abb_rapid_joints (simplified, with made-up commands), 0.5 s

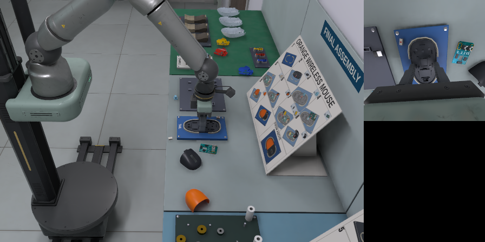R joints 9 44 -7 93 7 43 -19, 588 -128 831, 0 1 -100, 0 -100 -1, 47. Torso joints 497. Base. Camera 494 -1045 1648, 2 75 -66, 100 0 2
MoveAbsJ [8.5,44.3,-6.7,93.3,7.3,42.9,-18.9], v10, fine, tool0;
g_MoveTo 46.7;
Set_torso [497.0];
Set_base [0.0,0.0,0.0];

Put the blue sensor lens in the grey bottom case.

MoveAbsJ [5.0,41.2,-9.0,96.4,9.2,43.2,-10.2], v60, fine, tool0;
Set_base [0.0,0.1,0.0];
